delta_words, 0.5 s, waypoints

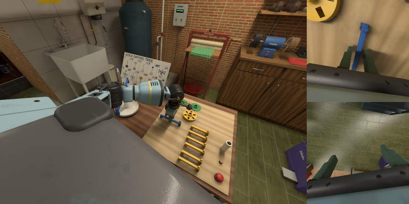R 517 227 -85, 0 100 1, 15 -1 99, 110. L 113 563 436, 0 100 -1, -51 0 -86, 28. Base. Head 39 44. Camera 1424, 0 69 72, 100 0 0

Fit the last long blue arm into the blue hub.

R right 0 L right 0 tipaway 0 close 28 E500500
